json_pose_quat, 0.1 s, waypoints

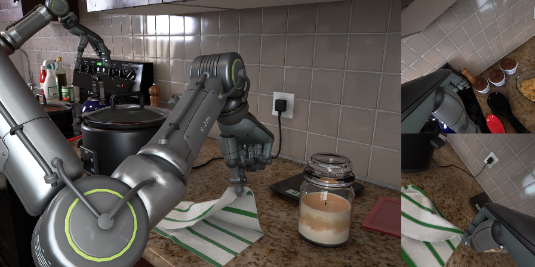R 545 -416 115, -7 -16 -98, 94 31 -12, 0, tips 18 47 149, 19 64 150, 8 53 75, -12 51 67, -26 49 61. L 689 495 307, 0 0 -100, -100 0 0, 114, tips 18 13 147, 25 -124 148, 5 -124 149, -15 -125 145, -33 -123 122. Camera 37 -846 403, 66 71 -26, 73 -68 0
{"right": {"position": [0.545, -0.416, 0.115], "rotation": [0.019, 0.582, 0.809, -0.086], "gripper": 0.000, "thumb": [0.018, 0.047, 0.149], "index": [0.019, 0.064, 0.150], "middle": [0.008, 0.053, 0.075], "ring": [-0.012, 0.051, 0.067], "little": [-0.026, 0.049, 0.061]}, "left": {"position": [0.689, 0.495, 0.307], "rotation": [0.001, 0.707, -0.707, -0.001], "gripper": 0.114, "thumb": [0.018, 0.013, 0.147], "index": [0.025, -0.124, 0.148], "middle": [0.005, -0.124, 0.149], "ring": [-0.015, -0.125, 0.145], "little": [-0.033, -0.123, 0.122]}}

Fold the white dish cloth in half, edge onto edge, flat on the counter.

{"right": {"position": [0.607, -0.416, 0.127], "rotation": [0.044, 0.702, 0.692, -0.161], "thumb": [0.019, 0.062, 0.144], "index": [0.021, 0.050, 0.146], "ring": [-0.012, 0.050, 0.067], "little": [-0.025, 0.048, 0.061]}, "left": {"position": [0.688, 0.495, 0.307], "rotation": [0.001, 0.707, -0.707, 0.000]}}
